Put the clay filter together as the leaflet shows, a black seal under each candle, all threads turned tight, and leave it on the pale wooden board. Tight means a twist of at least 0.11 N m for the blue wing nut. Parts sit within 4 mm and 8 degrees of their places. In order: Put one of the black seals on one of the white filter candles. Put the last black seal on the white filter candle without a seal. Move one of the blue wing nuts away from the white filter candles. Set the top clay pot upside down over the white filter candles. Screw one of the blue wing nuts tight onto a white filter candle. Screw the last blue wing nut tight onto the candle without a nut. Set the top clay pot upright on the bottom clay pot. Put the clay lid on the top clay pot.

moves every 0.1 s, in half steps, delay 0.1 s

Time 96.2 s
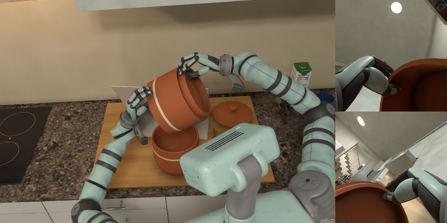C541 R500642456414551498449414508003t512529605i518543606m504546602e607683443 L474654448581448527537581545024t513479604i518442605m503442605e420720385

L456520500
R503496496500502500500 L447516505500498500500
R508494501500508498500 L439504516496496501500
R513492506500514498500 L433490529491496505500
R519490511500520498500 L430474541487494506500
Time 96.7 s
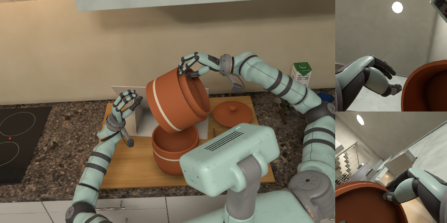C541 R501641457414552502449415511003t512529605i518543606m504546602e610680442 L457656453582451530534584543024t513479604i518442605m503442605e416716383

R522488515500524500500 L429464549485490508500
R526486516500528500500t509541475 L429460551483488508500
R528486518498530498500 L430460553481486508500
R528486520498532498500 L438460554479484509500
R529486522498534498500 L446462553478484511500
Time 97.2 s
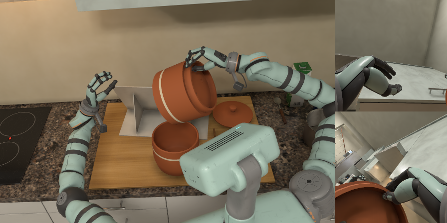C541 R507639464419553524453416526003t513529605i518543606m504546602e619669435 L437646469581465546522592531024t513479604i518442605m503442605e415699388

R529486524498536498500 L459468549476484511500
R529486526498536498500 L476472545477484509500
R527484524498536498500 L491476539477484509500
R527484524500536498500 L506480533476484511500
R527486524500536498500 L519486525478484511500
